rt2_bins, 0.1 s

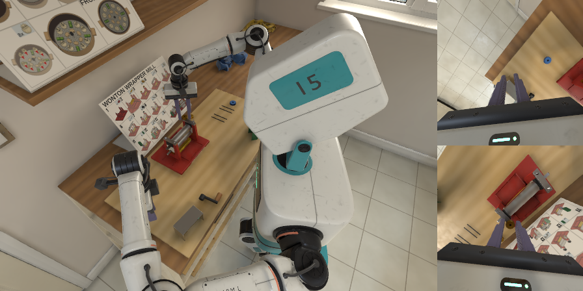R 462 -382 1012, 0 0 -100, 97 23 0, 31. L 461 99 1049, 0 0 -100, 40 -92 0, 22. Base. Camera 214 401 1773, 8 -64 -77, -99 -12 0

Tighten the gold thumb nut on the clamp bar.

0 128 128 128 128 128 170 194 128 128 128 128 128 128 211 128 128 128
